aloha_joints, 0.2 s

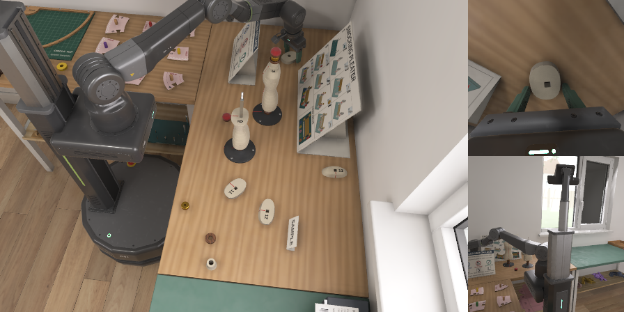R joints -44 86 20 -1 64 3, 679 508 15, 13 11 -98, -66 75 0, 66. Torso joints 502. Base. Camera 541 -737 1096, -5 54 -84, 99 11 1
[-0.771, 1.496, 0.357, -0.010, 1.112, 0.055, 0.60, 0.502, 0.000, 0.000, 0.000]

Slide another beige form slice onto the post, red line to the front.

[-0.771, 1.497, 0.358, -0.010, 1.111, 0.055, 0.41, 0.502, 0.000, 0.000, 0.000]
